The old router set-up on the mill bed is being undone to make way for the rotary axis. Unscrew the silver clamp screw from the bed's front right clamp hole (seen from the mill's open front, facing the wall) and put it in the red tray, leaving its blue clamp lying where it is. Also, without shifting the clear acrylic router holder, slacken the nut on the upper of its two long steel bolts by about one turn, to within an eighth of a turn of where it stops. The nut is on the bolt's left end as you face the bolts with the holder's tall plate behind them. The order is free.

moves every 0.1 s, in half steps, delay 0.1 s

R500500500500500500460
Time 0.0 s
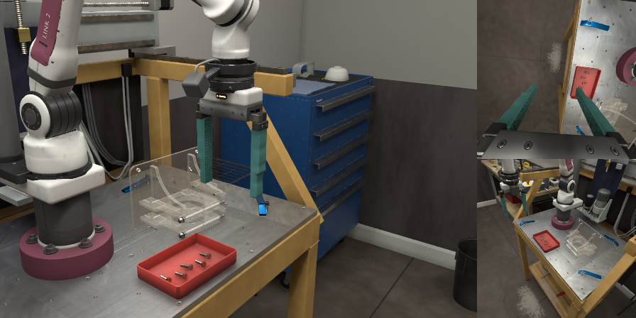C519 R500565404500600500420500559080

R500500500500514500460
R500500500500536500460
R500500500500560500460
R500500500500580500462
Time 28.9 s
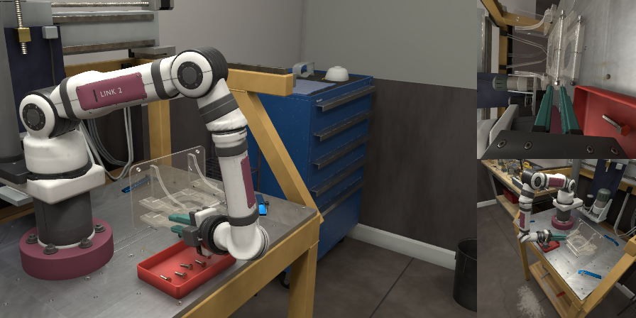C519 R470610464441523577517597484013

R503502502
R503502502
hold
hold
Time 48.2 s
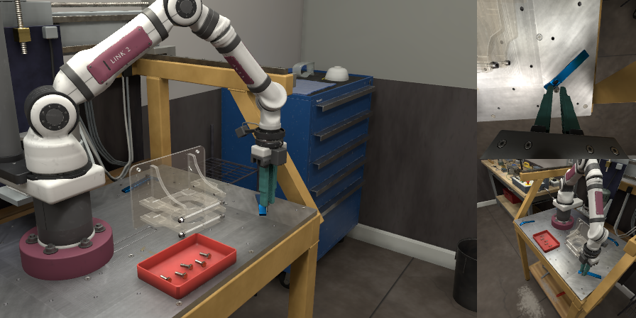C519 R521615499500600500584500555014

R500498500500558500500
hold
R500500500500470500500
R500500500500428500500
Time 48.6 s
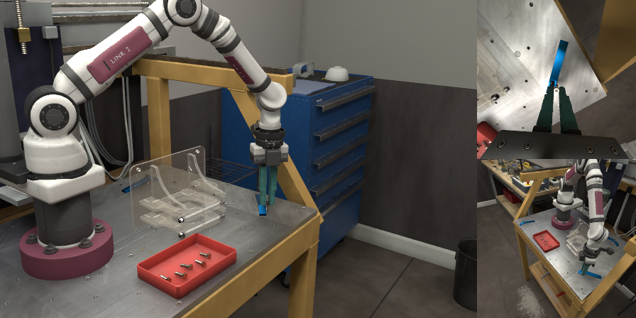C519 R520615499500600500597500526010

R500500500500404500500
R500500500500394500500
R500500500500390500500
R499500502500390500500
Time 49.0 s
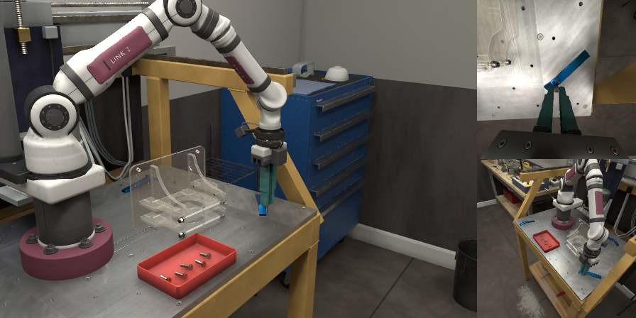C519 R521615499500600500555500584010

R499500502500388500500
R499500502500388500500
R499500502502390501500
R499500502502390501500
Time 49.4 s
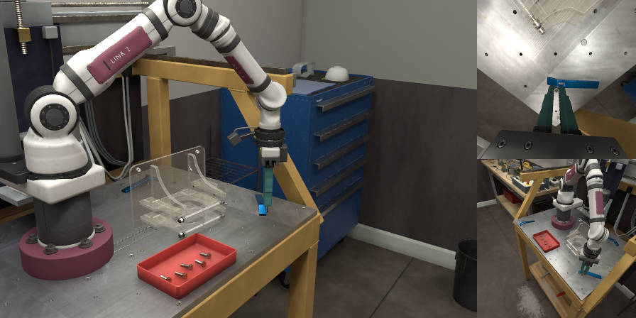C519 R521615499500600500475500597010

R499500502500390500500
R500500500500388500500
R498498499502388501500
R498498499500390500500
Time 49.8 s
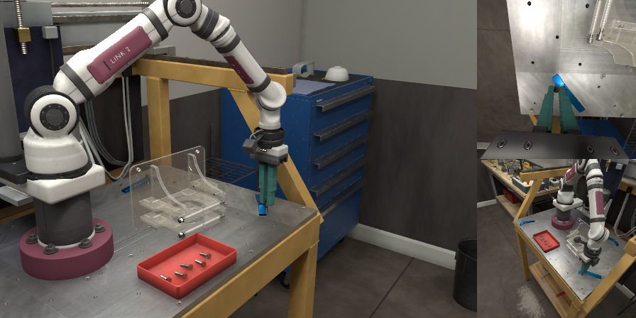C519 R521615500500600500411500546010

R498498499500390500500
R498498499500388500500
R498496499500388500500
R498496499500388500500
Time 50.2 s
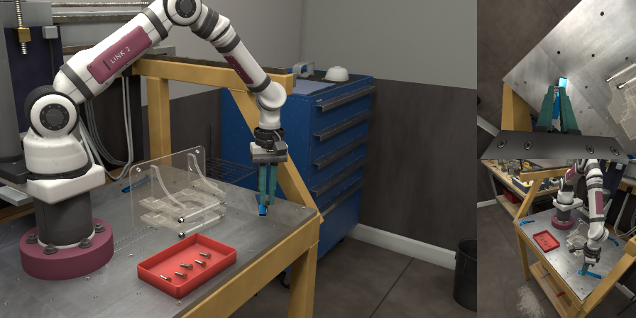C519 R520615500500600500406500466010

R498496499500390500500
R500496497500390500500
R501494498500398500500
R501494498500412500500
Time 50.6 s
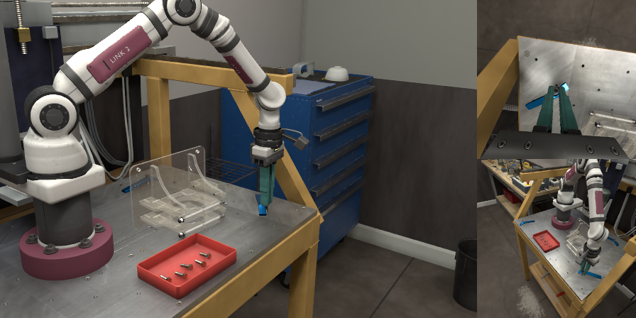C519 R520615500500600501461501408010

R500494500498446499500
hold
R500494500500496500500
hold
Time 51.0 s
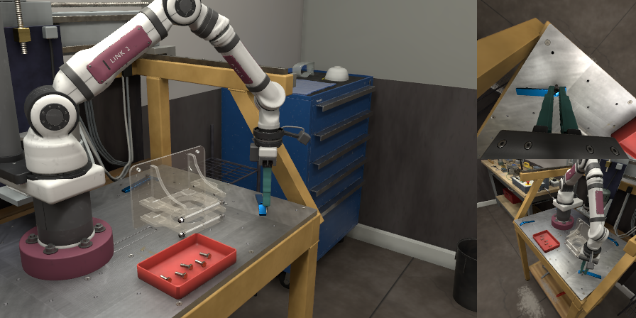C519 R520615499500600500493500400010

hold
R500500500
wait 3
R500498500500504500510
R500496500500514500504
R500498500500544500500
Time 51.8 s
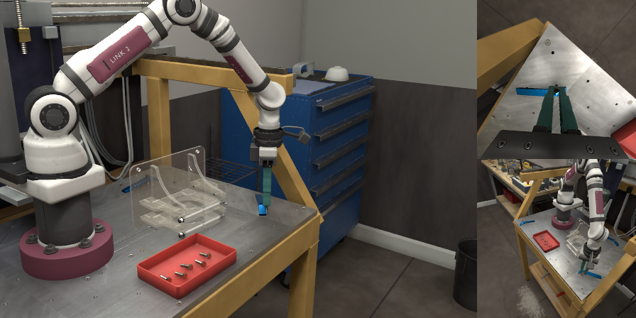C519 R520614499500600500491500400019

R500502500500574500500
R500502500500594500500
R500502500500604500500
R500502500499608502500
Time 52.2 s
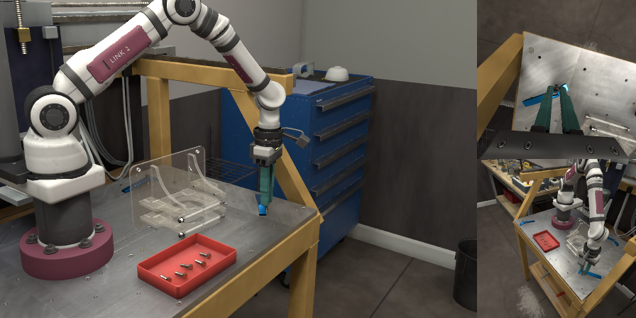C519 R520614499500600500438500422014

R502500501499608502500
R502500501500608500500
R500500500500610500500
R500500500500610500500
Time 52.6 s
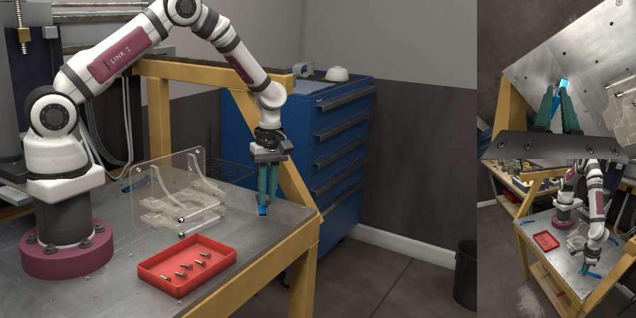C519 R520615500500600500400500491014

R500500500500608500500
R500500500500608500500
R501500498500608500500
R501500498500610500500
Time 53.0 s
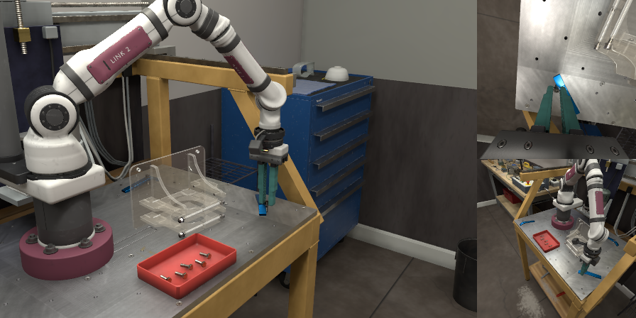C519 R521615500500600500426500567014

R500500500500610500500
R500500500500608500500
R500500500500608500500
R500500500500610500500
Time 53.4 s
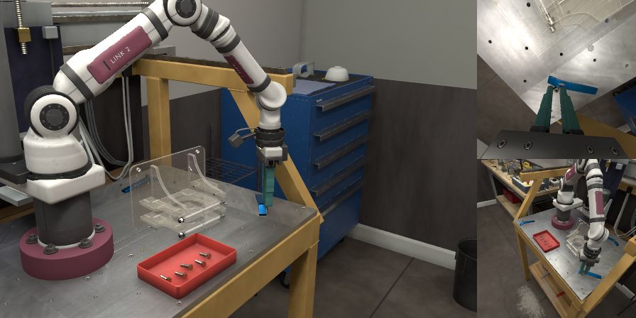C519 R521615499500600500498500600014

R500500500500610500500
R498500499500608500500
R498500499500606500500
R500500500500600500500
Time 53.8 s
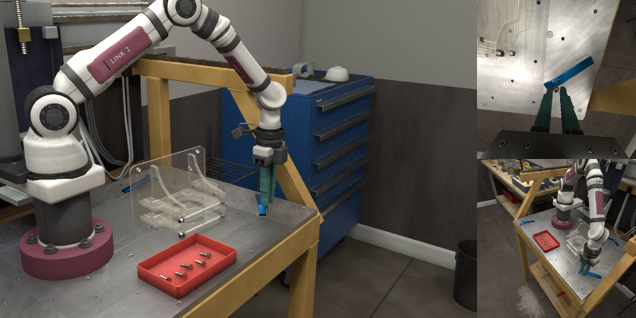C519 R520615499500600500572500570014

R500500500500588500487
R500500500500558500500
hold
R500500500501472498500
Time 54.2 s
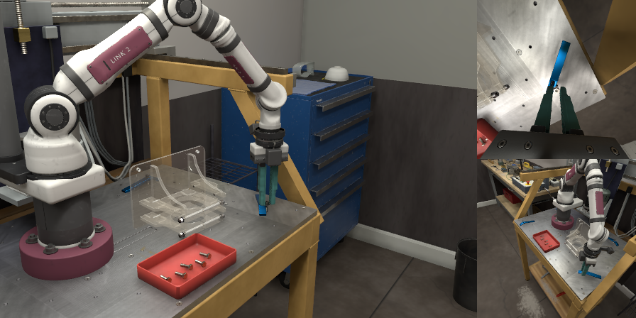C519 R520615499500600500597500523010

R500500500501428498500
R500500500500402500500
R502498501500394500500
R502498501500390500500
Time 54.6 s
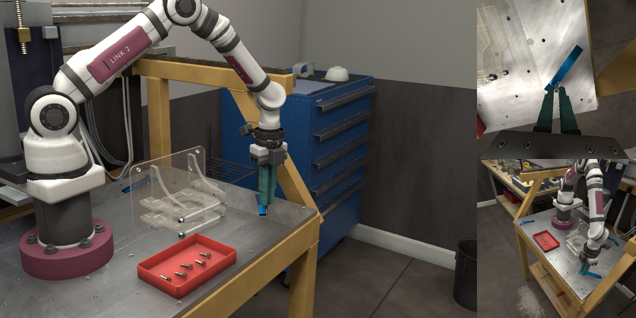C519 R521615499500600500571500571010

R500498500500390500500
R500498500500388500500
R500500500500388500500
R500500500500390500500
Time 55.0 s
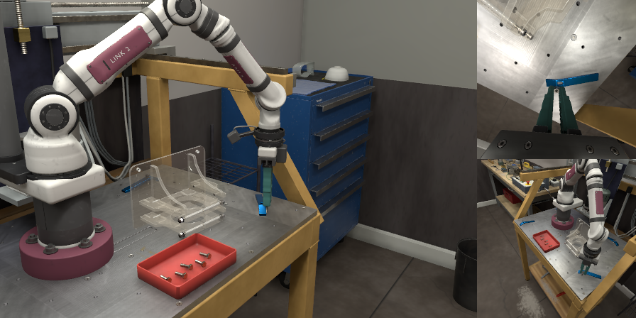C519 R521615499500600500495500600010

R500498500500390500500
R500498500500390500500
R500498500500388500500
R500498500500388500500
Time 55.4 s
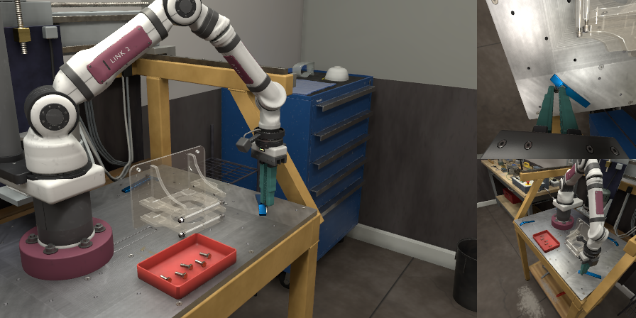C519 R521615500500600500423500564010

R500498500500390500500
R500498500500390500500
R500496500500390500500
R500496500500388500500
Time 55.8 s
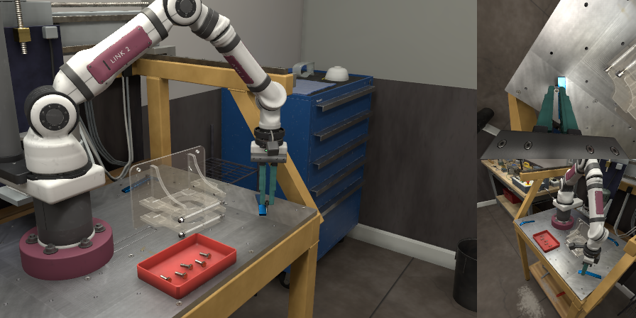C519 R520615500500600500401500486010

R500496500500388500500
R498496499500390500500
R498494499500390500500
R498494499500398500500
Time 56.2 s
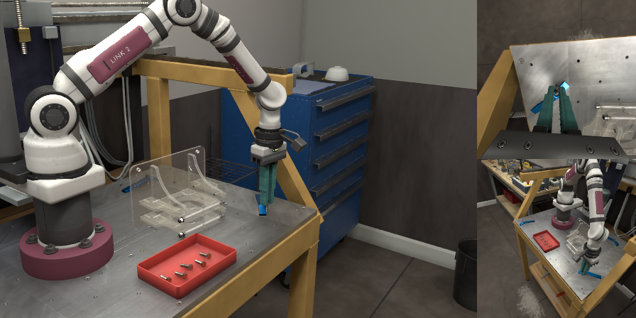C519 R520615499500600500444500417010

R500494500500412500500
R500494500500446500500
hold
hold
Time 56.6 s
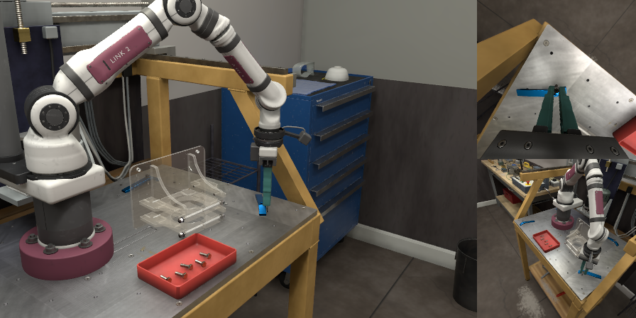C519 R520615499500600500493500400010

R500494500500500500500
hold
R500500500
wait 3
R500498500500504500510
R500496500500514500504
R500496500500542500500
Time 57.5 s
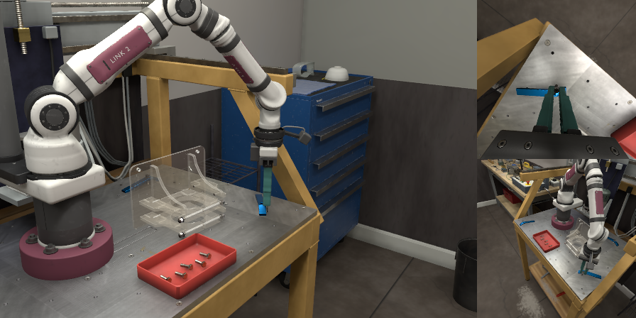C519 R520614499500600500490500400019

R498502499500574500500
R500504500500594500500
R500502500500604500500
R500500500500608500500
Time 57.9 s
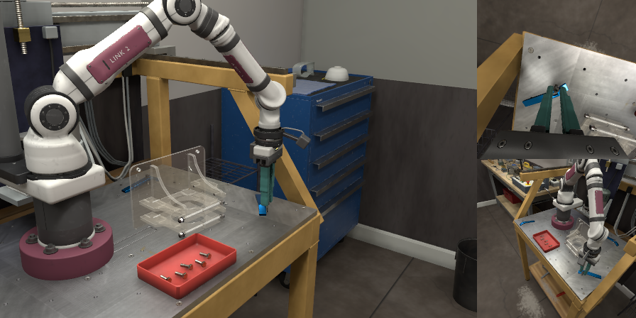C519 R520614499500600500438500422014

R502500501500608500500
R502500501499608502500
R500500500499608502500
R500500500500610500500
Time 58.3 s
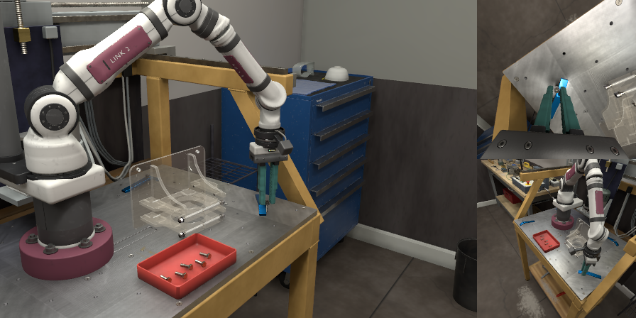C519 R521614500500600500400500492014

R500500500500608500500
R500500500500608500500
R500500500500608500500
R500500500500608500500
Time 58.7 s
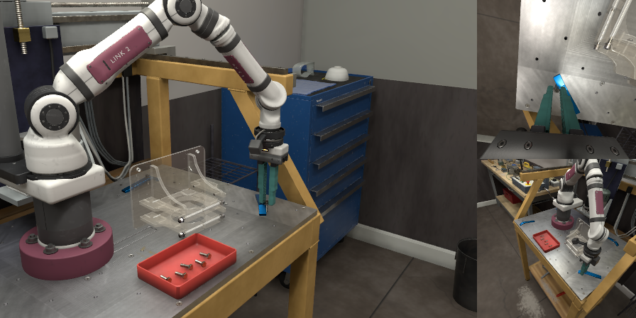C519 R521614500500600500426500567014

R500500500500608500500
R500500500500608500500
R501500498500610500500
R501500498500608500500
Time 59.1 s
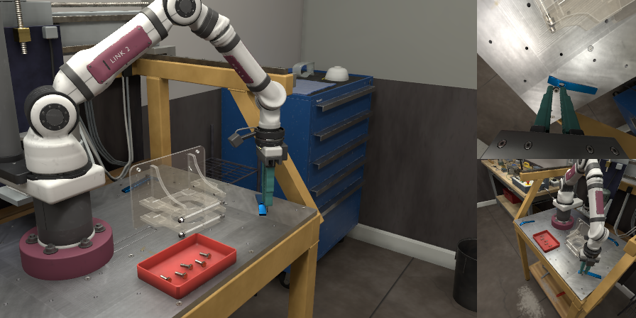C519 R521614500500600500498500600014

R500500500500610500500
R500500500500608500500
R498500499500608500500
R498500499500600500500
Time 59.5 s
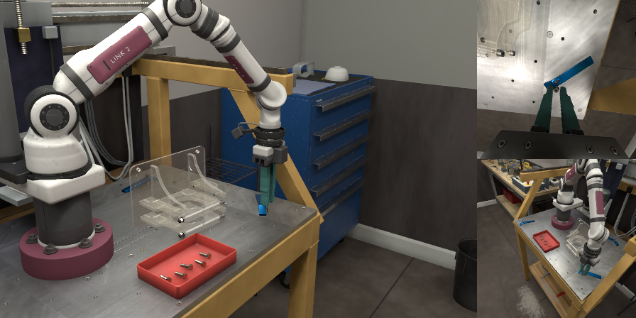C519 R521614499500600499572500570014

R500500500500588500486
R500500500501558498500
R500500500501520498500
R500500500500470500500
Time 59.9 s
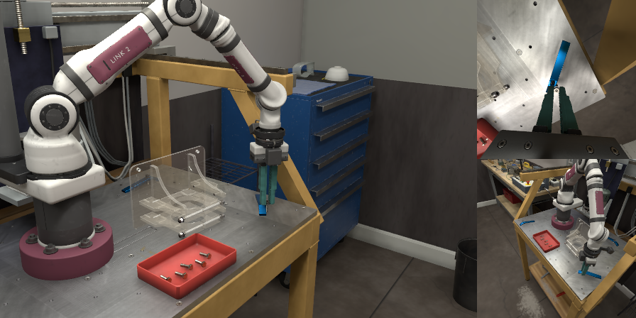C519 R520614499500600500597500523010

R502500501500430500500
R502500501500404500500
R502500501500394500500
R500500500500390500500
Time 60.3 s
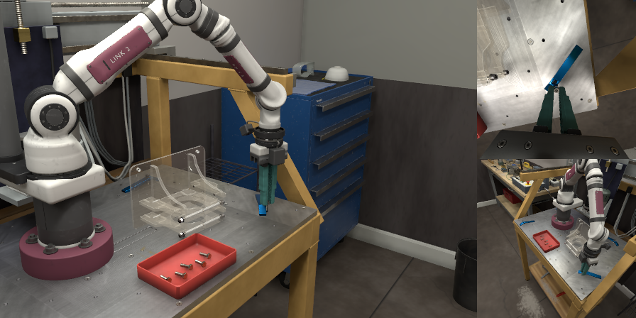C519 R521614499500600500571500571010

R500500500500390500500
R500500500500388500500
R500500500500388500500
R500500500500390500500
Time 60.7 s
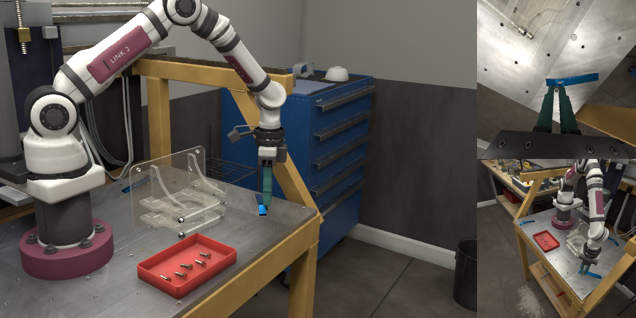C519 R521614499500600500495500600010

R500500500500390500500
R500500500500390500500
R500500500500388500500
R500498500500388500500
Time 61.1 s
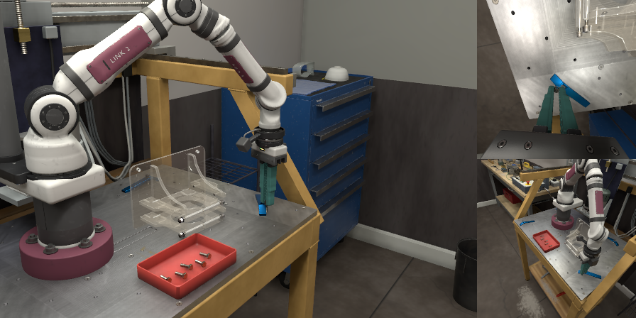C519 R521614500500600500423500564010

R500498500500390500500
R500498500500390500500
R498498499500390500500
R498498499500390500500
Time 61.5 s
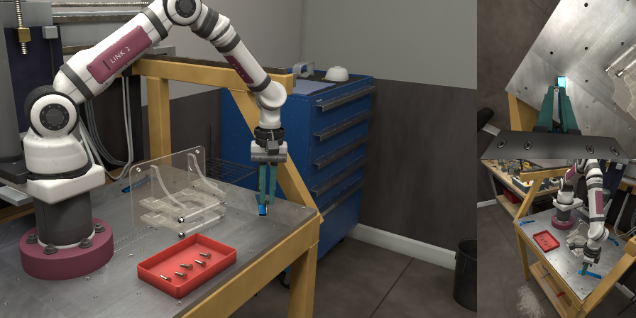C519 R520614500500600500401500486010

R498496499498390499500
R498496499498388499500
R500496500500390500500
R500494500499398502500
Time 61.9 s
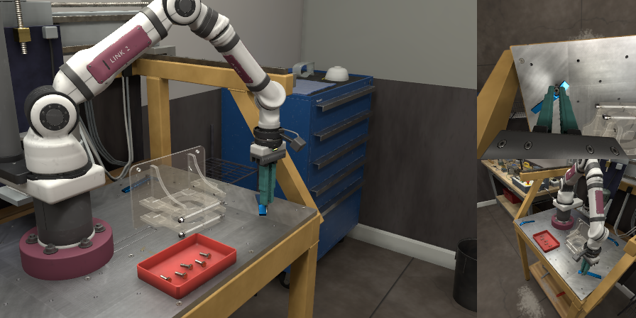C519 R520614500500600500444500417010

R500494500500412500500
R500494500500446500500
hold
R500494500500496500500
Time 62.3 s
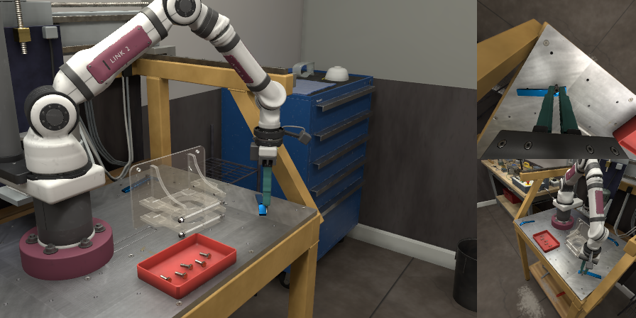C519 R520614499500600500493500400010

hold
hold
R500500500
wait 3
R500498500500504500510
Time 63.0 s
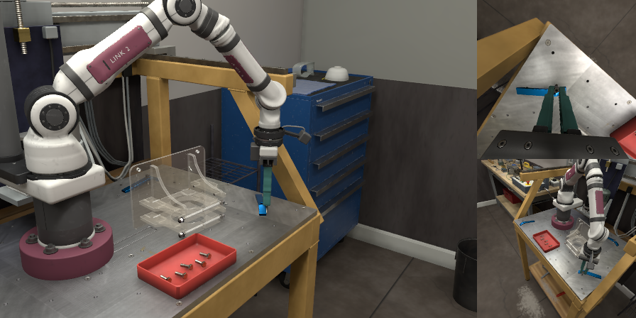C519 R520614499500600500493500400010

R500496500500514500504
R500498500500544500500
R500500500500574500500
R500502500500594500500
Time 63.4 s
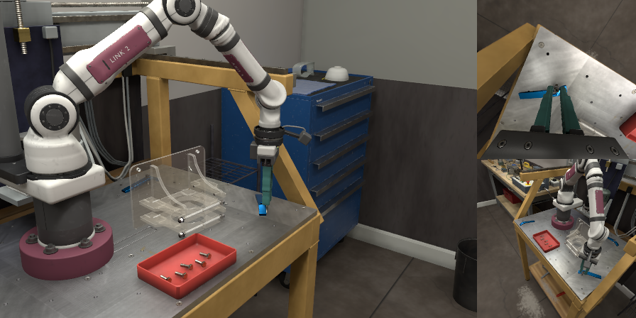C519 R520614500500600500463500407014

R500502500500604500500
R500502500500608500500
R500500500500610500500
R500500500500610500500
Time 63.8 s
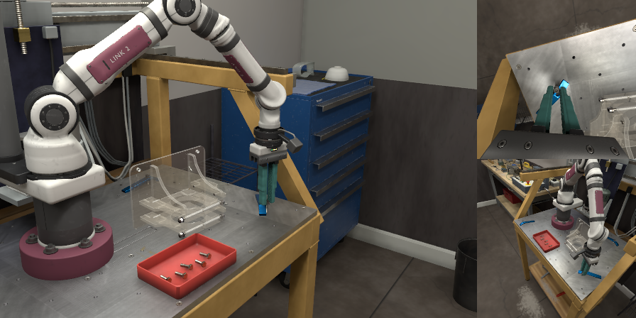C519 R520614500500600500407500462014

R500500500499608502500
R502500501499608502500
R502500501500608500500
R500500500500610500500
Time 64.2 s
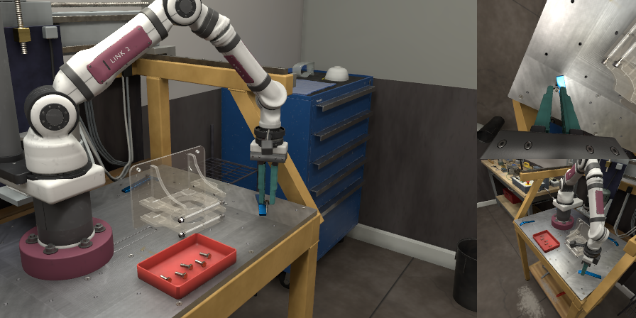C519 R521614500500600500409500541014

R500500500500610500500
R501500498500610500500
R500500500500608500500
R500500500500608500500
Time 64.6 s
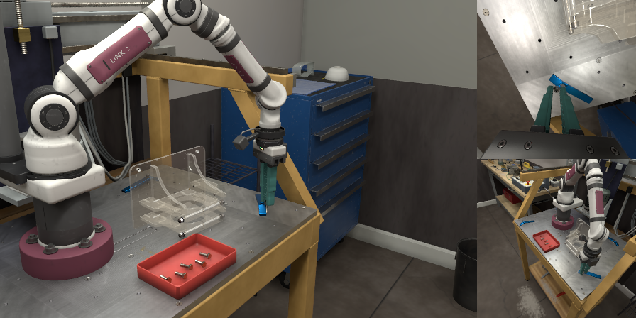C519 R521614500500600500468500595014

R500500500500608500500
R500500497500608500500
R498500499500608500500
R500500500500608500500
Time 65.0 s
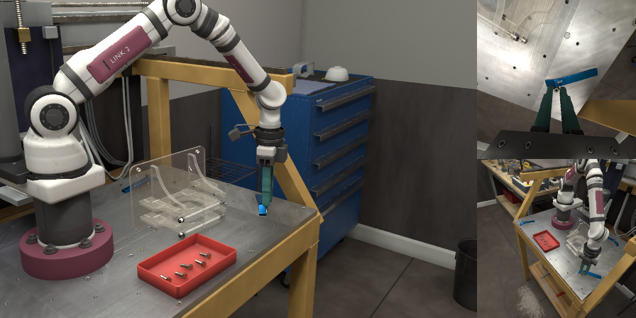C519 R521614499500600500547500588014

R500500500500608500500
R500500500500602500500
R500500500500588500487
R500500500500558500500
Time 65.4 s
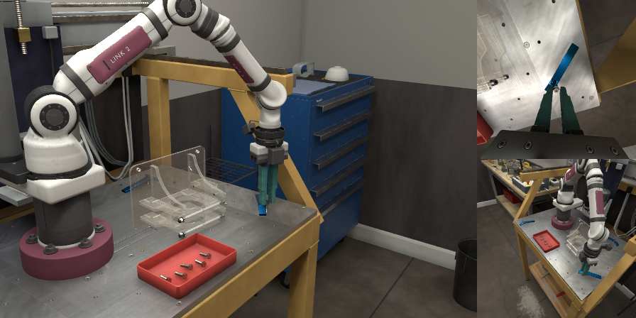C519 R521614499500600499595500533014

R500500500501520498500
R500500500501470498500
R500500500500428500500
R500500500500404500500
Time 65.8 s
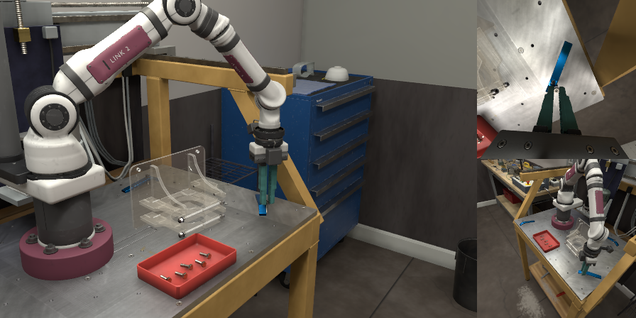C519 R520614499500600500588500547010

R500500500500394500500
R502500501500392500500
R502500501500388500500
R500500500500388500500
